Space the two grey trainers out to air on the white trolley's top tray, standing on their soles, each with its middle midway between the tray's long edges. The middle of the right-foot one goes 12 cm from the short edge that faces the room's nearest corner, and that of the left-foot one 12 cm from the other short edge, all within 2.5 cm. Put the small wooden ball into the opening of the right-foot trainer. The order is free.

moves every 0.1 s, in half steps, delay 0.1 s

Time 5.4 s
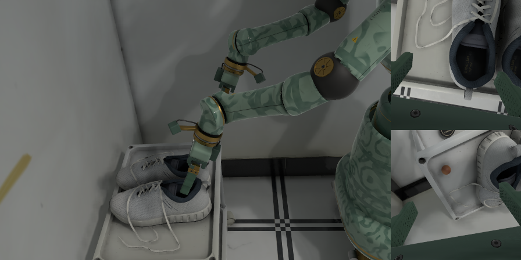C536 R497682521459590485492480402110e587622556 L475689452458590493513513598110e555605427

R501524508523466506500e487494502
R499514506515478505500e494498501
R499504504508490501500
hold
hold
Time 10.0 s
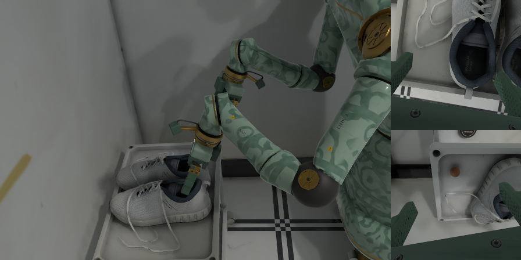C536 R497688523459591491520500402110e581675543 L475689452458591494513513598110e543649400

hold
hold
R490520498500500500460 L496514497500498500460
R480542497500500500460 L489530494500498500460
R470560495500500500460 L483546493500498500460
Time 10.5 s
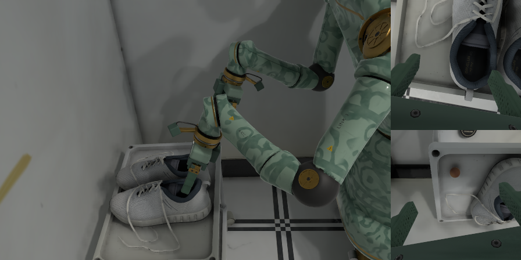C536 R496691522459591492520500402095e580675545 L474691452458591493512513598077e543649400

R463572493500500500460 L481552493500498500472
R459578493500498502466 L479552494
R460578495 L479548492500498502500
R464570496 L483540495
R468562494 L486532498
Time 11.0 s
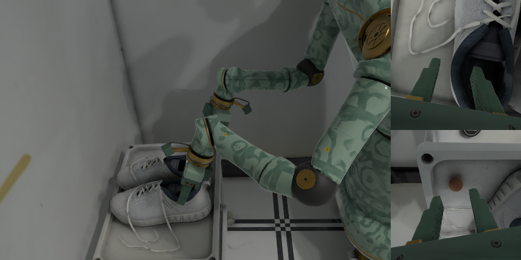C536 R484713521459591492520500402036e573674554 L468706450459591492510513599042e543653404

R474552495 L489528496
R480540497 L490524496
R487528496 L492518499
R492520497 L494512501
L496506499
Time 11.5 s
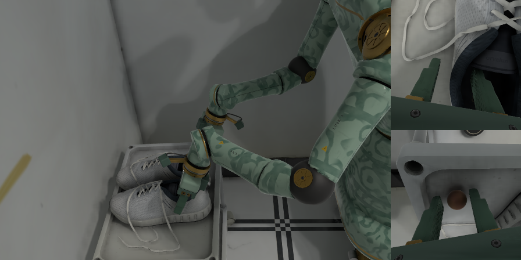C536 R479723520459591492520500402036e568673555 L466712449458591492510513599042e543654406

R500502500
R500500500
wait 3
L502498500
hold
hold
R502498500500500500464 L500498498500500500460
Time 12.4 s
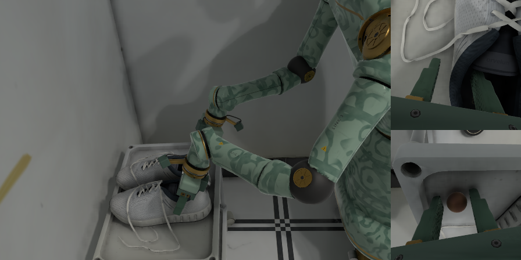C536 R479724520458591491521500402036e568672555 L466712449458591492510513599042e543654406

L500498498500500500460
L502498500500500500476
hold
hold
hold
R504476501500504500500e500500502 L500486500
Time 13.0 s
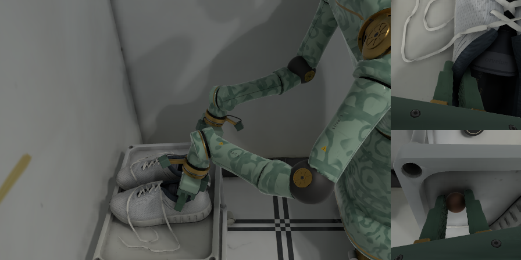C536 R479724520459591491521500402024e568673555 L466713449458591492510513599009e543654406

R508450501500506498500 L500476498
R507426495501510496500 L498466487
R502410486501516494500 L500468476
R493406472501520492500 L499480461
R486410455502522490500e454464439 L498492453
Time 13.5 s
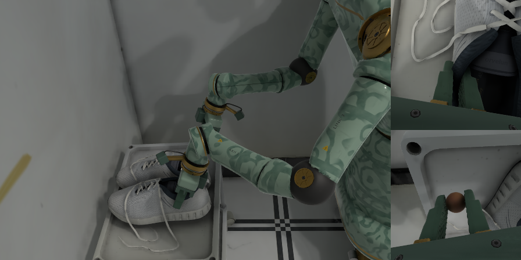C536 R480709519460591494513499401024e568672550 L466707446459591492510513599009e543652403

R485434426501522492500e439456457 L498504455
R484462406501518494500e433448466 L498512465500502502500
R484482396499512494500e433440466 L500518480
R484488396499510496500e435434464 L501518492
R489492415499510496500e447438466 L502514498
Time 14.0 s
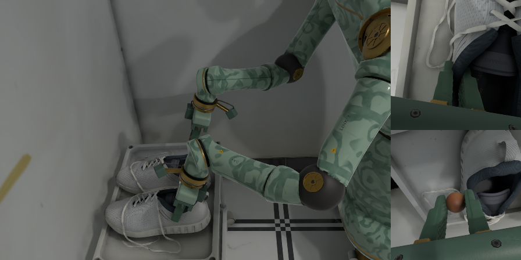C536 R475695499466594502495500400024e553659538 L465710436459591492511513598009e545650398

R493494438498508498500e462448471 L502510502
R496494467 L502504502502500500500
hold
hold
hold
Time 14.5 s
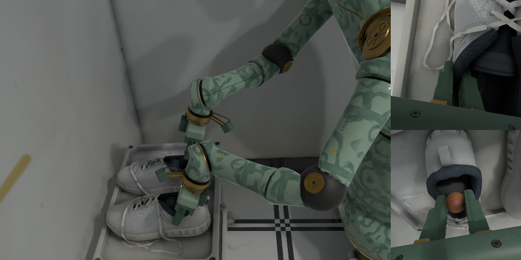C536 R473694485467594504489500401024e544648532 L465712436458590492511513599009e546651398

R498510500499500504500 L502502502502500498527
R496522501501498508500e497506516 L502504502500500498500
R493530503500498510500e494506521 L500502500
R489532504500500510500e495504515
R490530500499500506500
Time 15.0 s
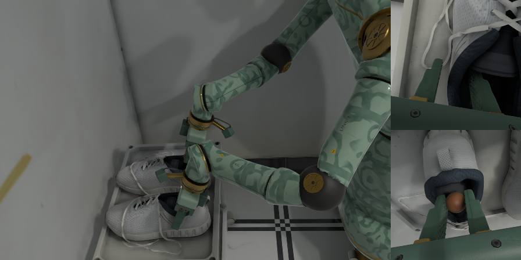C536 R472698486463593504490500401024e544649534 L465713436458590492511513599036e546651399

R492526501 L502496500
R492520501500498502500 L510480502
R492518501 L518460503
R492518501 L528444501
R492520501 L535434496501500504500
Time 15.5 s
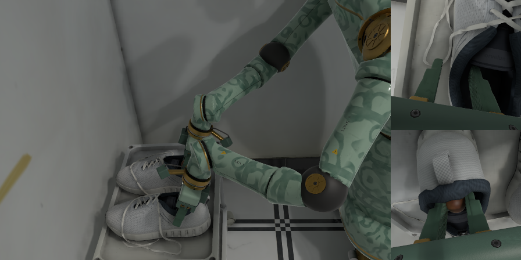C536 R469706486460592504491500400024e543648534 L467708437458591492511513599036e546650397

R492520499 L543432487501500508500
R492518501 L547434476502500513500
R492518501 L548438468502500514500
R494518499 L549442466501500516500
R497516495e490476488 L541450473502500514500
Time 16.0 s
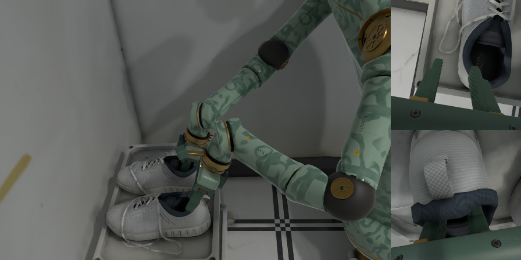C536 R466712486460592504491500400024e542643529 L479689431449586494509513599036e558639380

R496510499e485474495 L530464481500500510500
R495504505e490484500 L516482489
Re498494502
L502498500
hold
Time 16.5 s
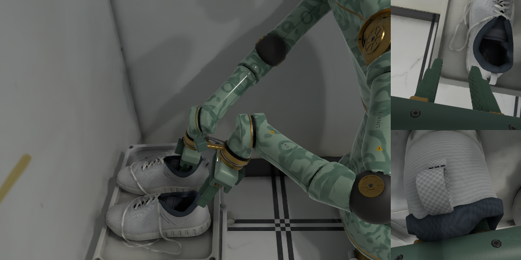C536 R465714486460592504491500400024e540640528 L484683427443582494509513599036e562635375

R502498500500502500510
R502498500500502500505
hold
hold
hold
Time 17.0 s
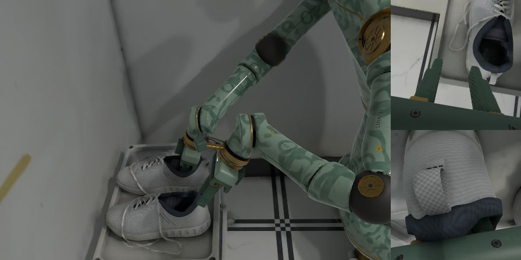C536 R465714486460592504490500401029e540640528 L484683427443582494509513599036e562635375

hold
R502494500
R511474498
R520450500
R531428499
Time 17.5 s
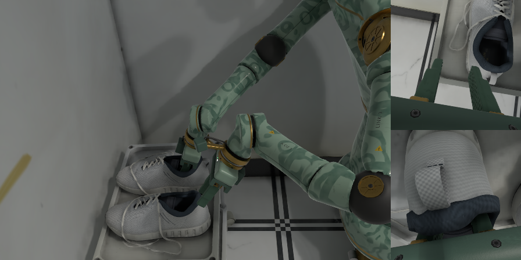C536 R466712486460592504490500401029e539642531 L484683427443582494509513599036e562635375

R536416504502498500500
R528434527512496500500
R516468547520496500500e495504526
R494516546518498499500e494496511
R476554534513498498500e495492493
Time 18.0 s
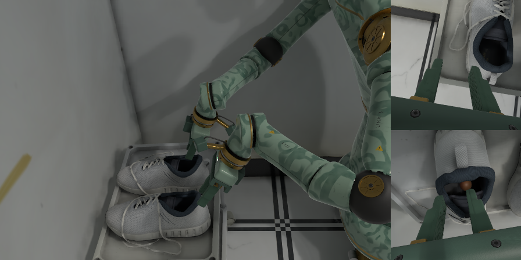C536 R473696492459591511493508401029e539647544 L484683427443582494509513599036e562635375

R474562522e497490483
R478550512502500500500e497490481
R485532505
R489522504
hold
